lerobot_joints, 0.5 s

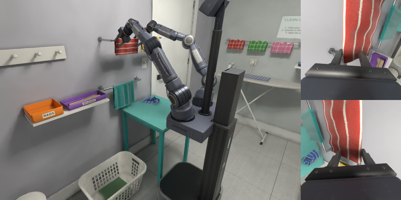R joints -28 41 5 37 -47 62 -61, 706 -64 671, 82 -2 -57, 57 -1 82, 65. L joints -18 38 14 38 -46 60 -70, 714 128 677, 82 -2 -57, -57 1 -82, 50. Torso joints 593. Base. Camera -431 1030 796, 61 -69 -40, -75 -67 1
{"right_j1.pos": -28.1, "right_j2.pos": 41.5, "right_j3.pos": 5.3, "right_j4.pos": 37.2, "right_j5.pos": -47.3, "right_j6.pos": 61.6, "right_j7.pos": -60.8, "right_grip.pos": 59, "left_j1.pos": -18.0, "left_j2.pos": 37.7, "left_j3.pos": 13.6, "left_j4.pos": 38.4, "left_j5.pos": -45.8, "left_j6.pos": 60.1, "left_j7.pos": -69.6, "left_grip.pos": 46, "t1.pos": 592.6, "forward.pos": 0.0, "left.pos": 0.0, "turn_left.pos": 0.0}

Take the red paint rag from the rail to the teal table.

{"right_j1.pos": -28.2, "right_j2.pos": 43.1, "right_j3.pos": 5.6, "right_j4.pos": 33.3, "right_j5.pos": -46.8, "right_j6.pos": 63.5, "right_j7.pos": -62.6, "right_grip.pos": 56, "left_j1.pos": -18.4, "left_j2.pos": 38.4, "left_j3.pos": 13.7, "left_j4.pos": 36.2, "left_j5.pos": -45.7, "left_j6.pos": 61.5, "left_j7.pos": -70.6, "left_grip.pos": 43, "t1.pos": 592.4, "forward.pos": 0.0, "left.pos": 0.1, "turn_left.pos": 0.0}
